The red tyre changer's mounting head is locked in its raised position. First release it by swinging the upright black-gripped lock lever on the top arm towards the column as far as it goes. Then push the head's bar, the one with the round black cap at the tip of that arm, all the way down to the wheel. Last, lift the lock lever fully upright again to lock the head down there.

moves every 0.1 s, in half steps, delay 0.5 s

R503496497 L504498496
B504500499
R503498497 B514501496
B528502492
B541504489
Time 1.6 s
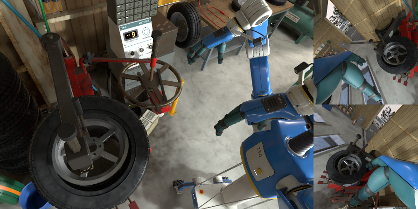C554 R563623388500600500400500490096t515488623i521606624m504606625e632632430 L569605307500600500600500510096t515512623i521394624m504394625e639618278

B552504486
B559504484
B562504484
B562505484
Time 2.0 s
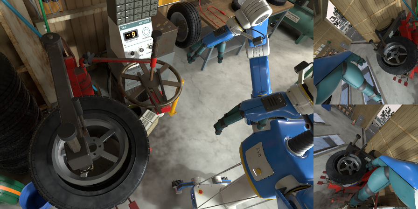C554 R561622389499600500400499491096t515488623i521606624m504606625e628632429 L566604308499600500600501509096t515512623i521394624m504394625e632618278

B557504485
B549503487
B538503490
R521492501 L523492502 B525502493
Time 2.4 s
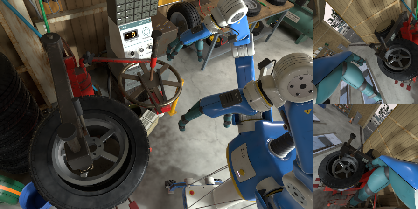C554 R532624390501600500400501496096t515488623i521606624m504606625e608632428 L533606309500600500600500504096t515512623i521394624m504394625e606618276

B511501497
hold
hold
hold
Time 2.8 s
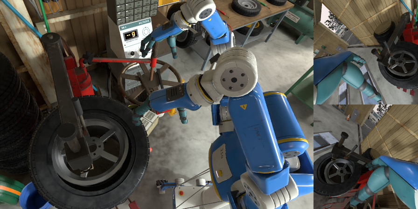C554 R515624393501600500400501500096t515488623i521606624m504606625e591632427 L513606311501600500600499500096t515512623i521394624m504394625e583618276

hold
hold
hold
hold
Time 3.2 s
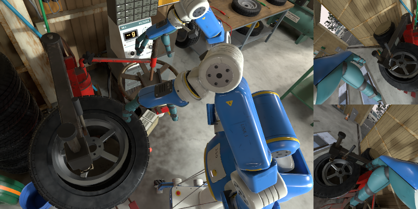C554 R516623393500600500400500500096t515488623i521606624m504606625e589632428 L513605312500600500600500500096t515512623i521394624m504394625e580618276

hold
hold
hold
hold
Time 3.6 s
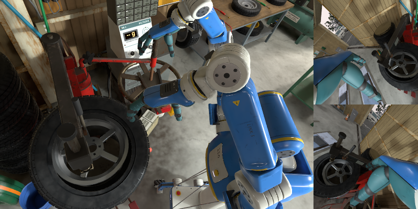C554 R515623393500600500400500500096t515488623i521606624m504606625e589632427 L513605312500600500600500500096t515512623i521394624m504394625e580618276

Lt517491502i501493497m500497500
Lt548461497i502480490m500484497
Lt559431479i504471482m500471491
Lt537412459i505469476m500463482
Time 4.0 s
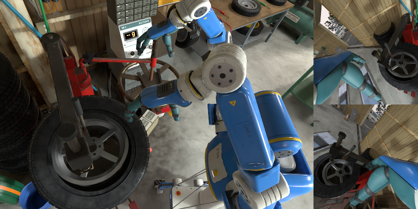C554 R516623393500600500400500500096t515488623i521606624m504606625e589632427 L513605312500600500600500500096t515512623i521394624m504394625e580618276

Lt499421455m500470481
Lt481450470m500485488
Lt481476485m500493493
Lt489490494i500498497
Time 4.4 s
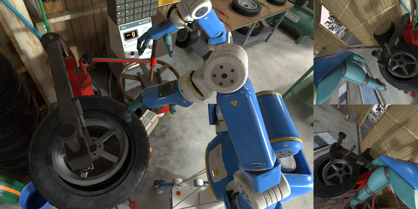C554 R515623393500600500400500500096t515488623i521606624m504606625e589632427 L513605312500600500600500500086t562478620i523377616m504377622e580618276

R500498497t500505501i500495501m500494500 L500500497t493496498i500499499
R493504493493506504500t500512501i500488501m500488500 L484508499500502503500t496499500i500498497
R484512491485512508500t500513501i500486501m500488500 L468518502500502506500t498500501i500499498
R476520491476516513500t500513500i500489500m500488500 L451526506500504508500
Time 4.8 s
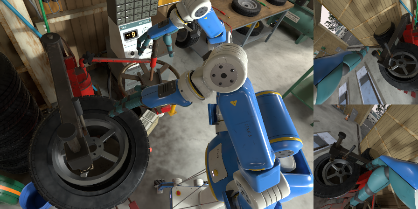C554 R516623393500600500400500500096t515488623i521606624m504606625e589632427 L513605312500600500600500500031t560399575i527358599m504348603e580618276

R469526490472520515500t500512500i500489500m500488500 L439532509502504510500i500499499
R464528488469522518500t500503500i500501500m500497500 L431536509503506511500i500499499
R463528487469524518500t500512500i500493500m500496500 L430538511503506511500i500499498
R463528484469522518500t500504500i500496500m500495500 L431540509502504513500i500498497e476514488
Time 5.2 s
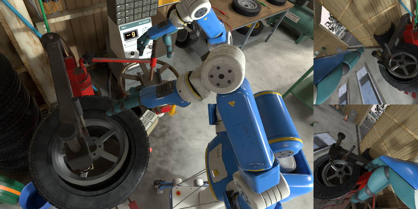C554 R514624392498600495400498504081t515499624i521594626m504596625e589633429 L510607312498600500600502499029t555396574i527359600m504346602e579619275

R464530483469522518500i500497500m500495500 L434538509502504513500e479514491
R464530483469522518500t500504500i500497500m500498500 L435538508502506513500e476514491
R464528483468522519500t501519497i500488499m500495499 L435538508502506513500e470518491
R463530481469522518500t500505500i500496500m500497500 L435540508503506514500e469520492
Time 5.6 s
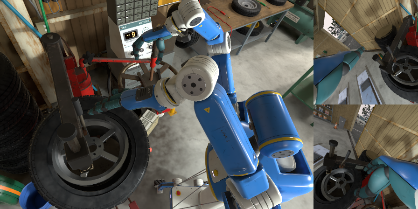C554 R505631389483595475403489522059t515511625i521585626m504587625e590638435 L495615315491600501599509495029t555396574i526359600m504346602e574621272

R460532481468524516500t500494500i500503500m500500501 L432542508503504514500e469522495
R460532479468524516500m500502500 L434544509503504511500e469522498
R457532479468524519500 L435544508502506513500e467524500
R457532479469522518500 L438544507502506513500e467524500
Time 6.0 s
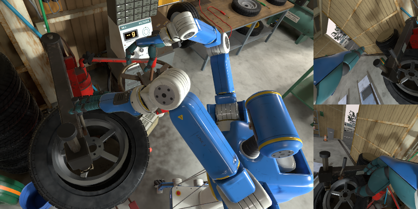C554 R497636386469587461408484537047t515518624i521579626m504582625e591643440 L482622317484599502598516492030t555396574i527357597m504346602e569624270

R457532476469522518500 L438544507503506514500e466526501
R455534474469522518500t500499500 L438546507503506514500e468526502
R452534472468524519500 L438550507503506514500e465528502
R450536472467524518500 L439550506502506513500
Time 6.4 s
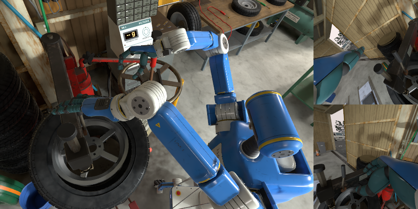C554 R487643382451571449419484557054t515513624i521582626m504582625e591646442 L467632320475597504596525488030t555396574i527357597m504346602e563628269

R448536468467524518500 L441552507502506513500
R444536466469522518500 L444556507502506516500
R441536464469522518500e435494458 L448560506502506516500
R435536461469524518500e426496450 L455564504503506514500
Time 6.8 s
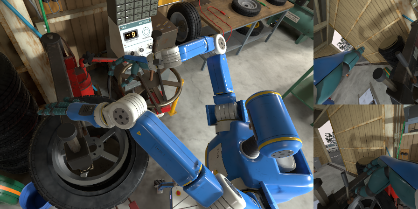C554 R478649378437555445429488569055t515512624i521582626m504582625e587646441 L455640322468594506593533486030t555396574i527357597m504346602e557633269

R435536458469522518500e420502441 L462564503502506513500
R439532459478516512500 L476558499502504510500
R450524466489508506500 L489548500
R471510481 L499524499
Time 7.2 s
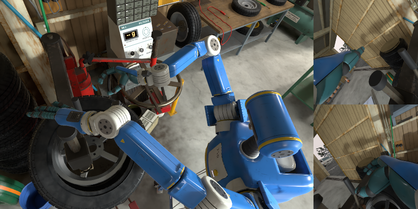C554 R466656372423535446442497581055t515512624i521582626m504582625e577645435 L443652324459591508589541482030t555396574i527357597m504346602e551639269

R494502492499502501500
R506496500
hold
hold
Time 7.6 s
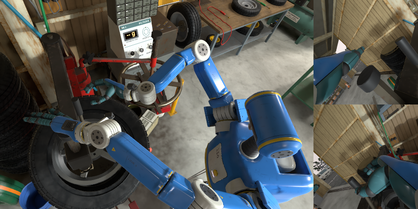C554 R453663365415521451451505587055t515512624i521582626m504582625e563646425 L436664325454588511586547480030t555396574i527357597m504346602e548642267

hold
hold
R501496496 L503498494
R504494496
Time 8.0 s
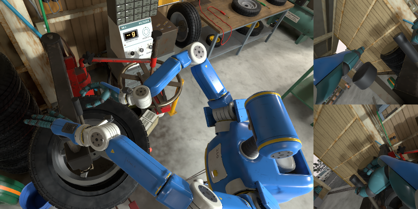C554 R452663364415520452452505587055t515512624i521582626m504582625e562646423 L436665325454588511586547480030t555396574i527357597m504346602e548643267

hold
hold
hold
hold
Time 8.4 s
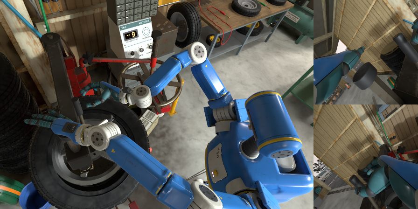C554 R451663364415520452452505587055t515512624i521582626m504582625e562646423 L436665325454588511586547480030t555396574i527357597m504346602e548643267

R484504488t500505500i500495500m500495500
R468512478
R462514473t500505500i500495500
R467512477t500504500i500494500m500495500
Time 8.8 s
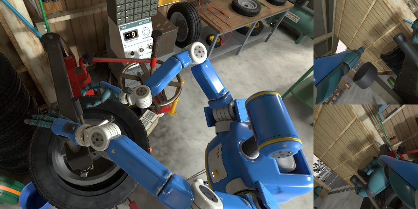C554 R452663364415520452452505587055t515512624i521582626m504582625e562646423 L436665324454588511586547480030t555396574i527357597m504346602e548643267

R478508482t500504500i500494500
R488504489t500504500i500494500m500496500
Rt500504500i500494500m500496500
R501498499t500504500i500494500m500496500
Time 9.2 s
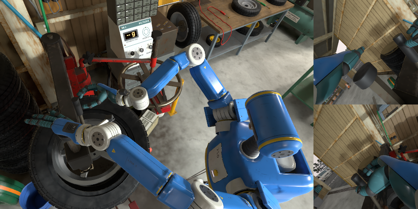C554 R447665361415520452452506587046t515516624i521577626m504577625e558648419 L436665325454588511586547480030t555396574i527357597m504346602e548643267

Rt500504500i500494500m500496500
Rt500504500i500494500m500496500
Rt499504500i500494500m500496500
R503496497t499504500i500494499m500496500
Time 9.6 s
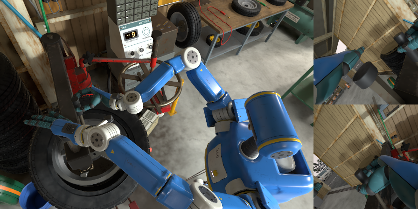C554 R443666359415520452452505587035t516521624i521570626m504572625e555649417 L436665324454588511586547480030t555396574i527357597m504346602e548643267

Rt500504500i500499499m500496500
Rt500505500m500496500
Rt500499500m500496500
R508494497t501508498i500493498m500498499
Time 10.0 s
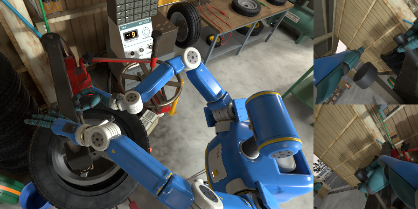C554 R442667359415520452452505587025t515525624i521563626m504567625e554649416 L436665324454588511586547480030t555396574i527357597m504346602e548643267

R508494497t502516495i499487496m500495498
Rt502524492i499483494m500493496
hold
Rm500492497
hold
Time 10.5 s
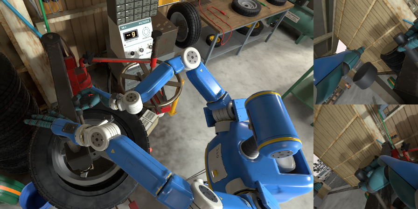C554 R442667359415520452452505587021t515527625i521563625m504564626e555649416 L436665324454588511586547480030t555396574i527357597m504346602e548643267

R507494501497500500500
R502496516490500496500
R494500533480500492500
R483506556470500488500e506514525
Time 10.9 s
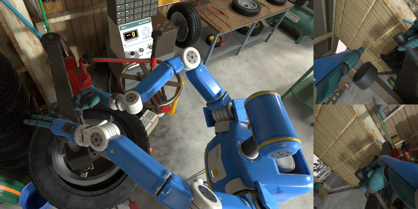C554 R442667359415520452452505587017t515530624i521561625m504564625e555649416 L436665324454588511586547480030t555396574i527357597m504346602e548643266

R477514574463500484500
R473522581460502481500
R471528583460502481500t504524492i499487495m501494497
R474536580458502483500
R475540576458500483500
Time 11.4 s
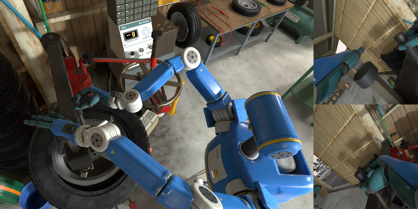C554 R441667362416519449451518586017t514528624i521559625m504563625e555650419 L436665323454588511586547480030t555396574i527357597m504346602e548642266

R478546570460500481500
R479550566460500481500
R482554560460502481500
R483558556460502481500
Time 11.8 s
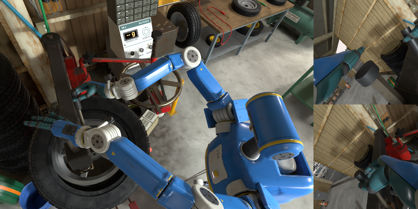C554 R436670373418515445455542579017t514528624i521559625m504563624e556655425 L436665323454588511586547480030t555396574i527357597m504346602e548643267

R486560547463502481500
R488558541468500484500
R492552534480500489500
R496542524
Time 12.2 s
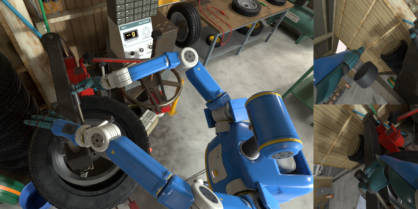C554 R431678384420509441461566564017t515528624i521559625m505563624e555661429 L436665324454588511586547480030t555396574i527357597m504346602e548643267

R500526514
hold
Ri500488496m500496499
hold
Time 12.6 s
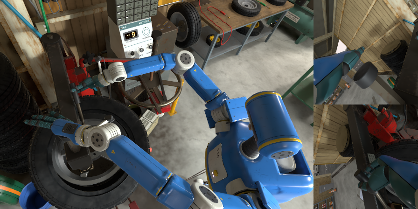C554 R427689392420504440469583546017t515528624i521559625m505563624e554669432 L436665324454588511586547480030t555396574i527357597m504346602e548643267

hold
R502516510 L502522507e500500506
L500554511e499500507
L502580513
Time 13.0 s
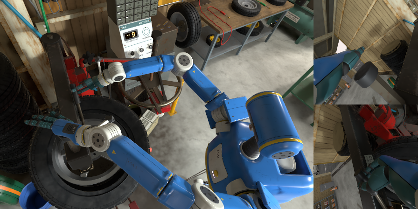C554 R427691394420503440469584544017t516527624i521559625m505561624e553670432 L437665324454588511586547480030t555396574i527357597m504346602e548643266

L500590508
L500600506t500499500
L499606504
L499604504497500500500t501500500e480528501
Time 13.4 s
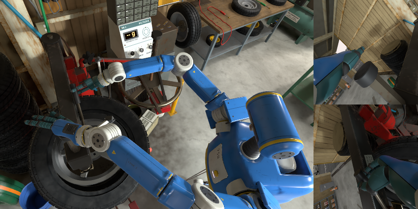C554 R427691394420503440469584544017t516527624i522558625m505561624e553670432 L437667324454588511586547480030t555396574i527357597m504346602e549642267

L497604503t501501500e473538494
L496592502e470544485
L496572502t501501501e474538487
L494550500t496499501
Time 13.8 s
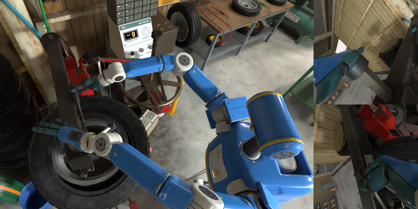C554 R427691394420503440469584544018t516527624i522559625m505561624e553670432 L437683325454588511586547481029t555396574i527357597m504346602e548643267

L496538502t498499501
L496528502
hold
Lt498500500
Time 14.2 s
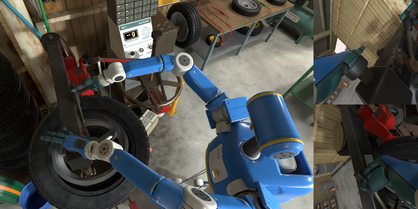C554 R427691394420503440469584544018t516527625i522559625m505561624e553670432 L438700325455588511586547480030t558397574i527357597m504346602e544649265

Lt496499501
hold
R502510507t500525491 L494524497t494499501
R506492497506502500500 L493516499t498500500
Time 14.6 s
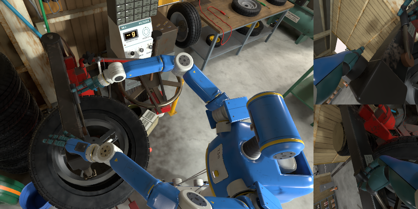C554 R427691394420503440469584544018t516527625i522559625m505562624e553670432 L438702325455588512586547481029t556396574i527357597m504346602e543650264

R511472486511500503500e511470494 L494510500t502502500
R518450473523500511500 L496508502t506503500
R523434458532500516500t500521493i498483494m500492497 Lt505502500
R528430450539500520500 Lt506502500
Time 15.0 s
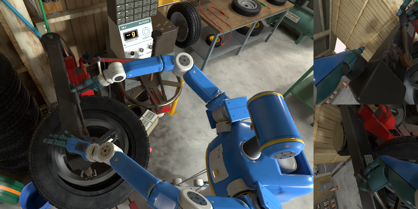C554 R427691394420503440469584544018t516527625i522559625m505562624e553670432 L438702326455588512586547480028t553395574i527357597m504346602e543650264

R531434447540500519500 Lt505502500
R532440442540498519500 L506510500
R534444438540498519500
R536448435540498519500
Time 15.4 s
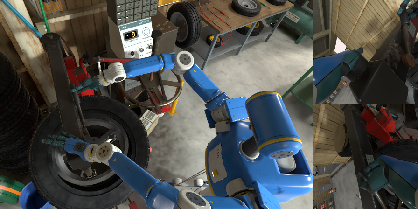C554 R428685390420507441466576556017t516532623i522562626m505565625e555663430 L436702325455588512586547481029t553396574i527357597m504346602e543650263

R536454432540500519500 Lt504501501
R538460431542500520500 Lt503501501
R539466430540498519500 Lt502501501
R539472427540498519500e493474463
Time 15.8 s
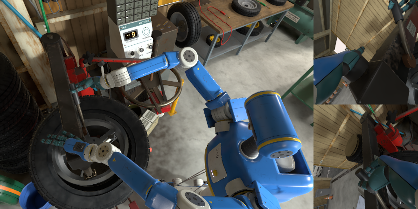C554 R432676382419513443459557571017t516532624i522562626m505565625e557656426 L436702325455588512586547481030t555397574i527357597m504346602e543650263

R539476427536498517500e493474461
R536484432526500513500 Lt501500500
R531488447514500508500
R523492467507498504500t501519493i499482493m500490496 Lt499499499
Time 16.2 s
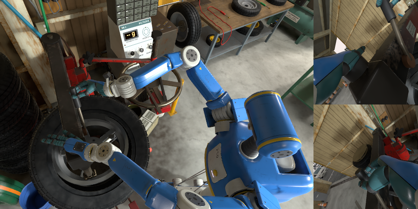C554 R438669369416518448453526584017t516532624i522562626m505565626e556651421 L437702326455588512586547481031t558397575i527357597m504346602e543650263

hold
Rt501516494i498479492m500487495 Lt498499500
Lt499499500
Rt500515495i498481493m500488496
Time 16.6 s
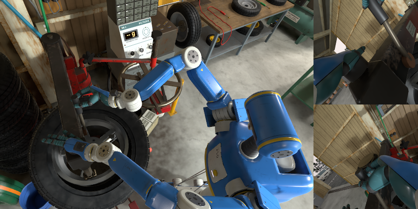C554 R442667358415520452452507588017t515532624i522562626m505566626e555647415 L437702326455588512586547480031t559397575i527357597m504346602e543650264

R514494488t500507498i500491497m500495498 L504502493
R508494500t500499500i501500500m500501500 L505492491t499500501
R507494504t500498500i501503500m500503500 L510468493
R511492505t500496500i500504500m500505500 L514440491e514478508
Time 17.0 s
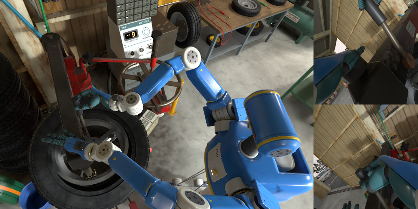C554 R443667358414520452452505588017t515533623i521564626m504567626e555647414 L436702326454588512586547480029t557396574i527357597m504346602e543650263

R521490509t500487500i500515499m500512500 L529418492t501501500e528462496
R536488517t500480500i499521498m500514499 L549418489e536456482
R556486531t500485500i499516498m500509499 L572426485t501500500e547452465
R576482542t500492500i499505499 L587438481e555452456
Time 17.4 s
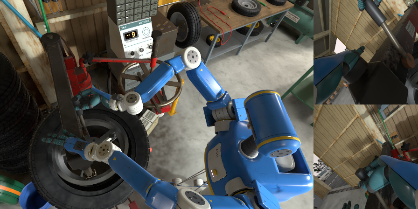C554 R443666358415520451451505587022t515530624i522566626m504569626e555647415 L437699325455589511586547480029t555396574i527357597m504346602e544649263

R589476548i500498500 L598454477e559454449
R595474548i500497501 L605466476e561460447
R585476544 L597478476t499500500e554470452
R569482535i500499500 L580486479e544480462
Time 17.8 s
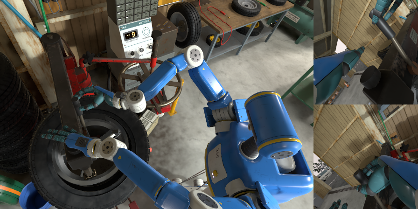C554 R448665362415520451451505587054t515514624i521585625m504582625e560646420 L444686323454588510586547480030t556397574i527357597m504346602e551640260

R543490521i500499500 L549494486
R516496507
hold
hold
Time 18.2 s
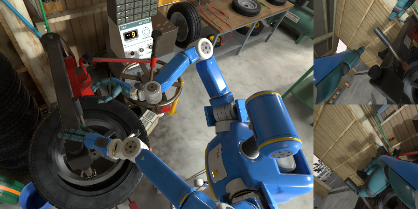C554 R466661371415520451451505587056t515511624i521583625m504582625e573646433 L464678320454588510586548480030t556396575i527357597m504346602e564632249

L500498497
hold
hold
R508494500
